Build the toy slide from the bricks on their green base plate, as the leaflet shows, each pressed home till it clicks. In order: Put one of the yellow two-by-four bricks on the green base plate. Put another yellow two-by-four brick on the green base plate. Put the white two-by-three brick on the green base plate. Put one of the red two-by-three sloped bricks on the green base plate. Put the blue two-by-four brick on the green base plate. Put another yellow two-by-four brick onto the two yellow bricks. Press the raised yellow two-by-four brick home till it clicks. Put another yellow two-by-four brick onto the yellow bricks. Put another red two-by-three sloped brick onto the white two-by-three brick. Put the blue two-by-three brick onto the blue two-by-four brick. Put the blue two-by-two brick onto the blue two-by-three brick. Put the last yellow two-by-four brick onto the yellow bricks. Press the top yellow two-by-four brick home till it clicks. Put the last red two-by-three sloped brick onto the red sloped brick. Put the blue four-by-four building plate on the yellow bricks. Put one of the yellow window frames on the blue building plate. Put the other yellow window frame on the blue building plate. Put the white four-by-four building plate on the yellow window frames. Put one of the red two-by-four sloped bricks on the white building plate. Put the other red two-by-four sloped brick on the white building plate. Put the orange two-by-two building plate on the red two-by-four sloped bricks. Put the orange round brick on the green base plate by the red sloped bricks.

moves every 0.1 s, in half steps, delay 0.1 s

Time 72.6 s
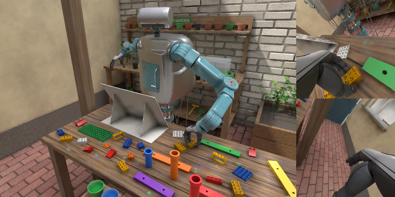C523 R427611693500600500406500467096t515488623i521606624m504606625e511590686 L556659462500600500558500419035t515478625i524428625m506428625e605592496

Li500504500m500505500
Lt500500499i500504500m501500500
Lt500498499i501500500m500501499
Lt501483495i499506498m500508497
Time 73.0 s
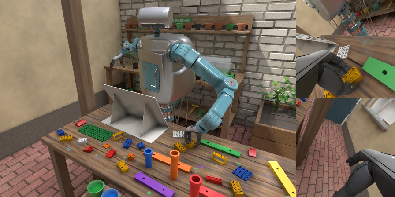C523 R427611693500600500406500467096t515488623i521606624m504606625e511590686 L556659462500600500558500419030t515476625i524431625m506431626e605592496

Lt503469489i498512496m499515494
L500496500t504461484i497518494m499519492
L500476500i498518494m499519492
L498450501500496500500
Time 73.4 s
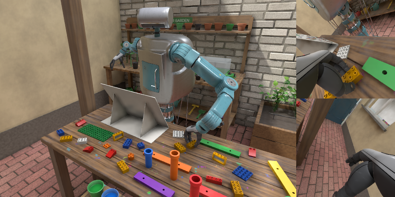C523 R427611693500600500406500467096t515488623i521606624m504606625e511590686 L556658462500600500558500419026t515472624i523432625m506432625e605592496

L486428502500492500500
L471416504500490500500
L450420506500488500500
L432430508501486502500
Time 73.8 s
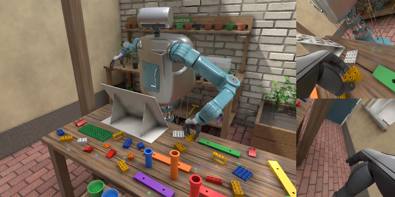C523 R427611693500600500406500467096t515488623i521606624m504606625e511590686 L553645462500600500562500422025t515472624i523432625m506432625e607589496

L416446508501486502500
L408460510500486500500
L403472512500486500500
L401482513501486502500e468490451
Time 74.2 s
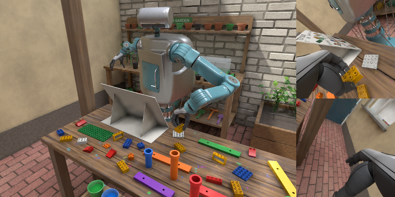C523 R427611693500600500406500467096t515488623i521606624m504606625e511590686 L537633464500600500570500428025t515472624i523432625m506432625e604589490

L400490511501486502500
L398496512501486502500
L398498512501486502500
L398500512501486502500
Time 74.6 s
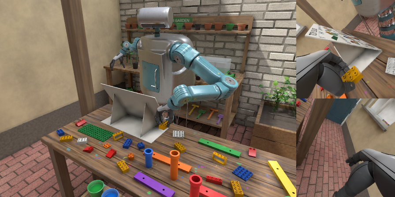C523 R427611693500600500406500467096t515488623i521606624m504606625e511590686 L516630467500600500576500436025t515472624i523432625m506432625e595586479

L400504511499486503500
L407512508499486503500
L429528507501488502500
L452540506501492502500
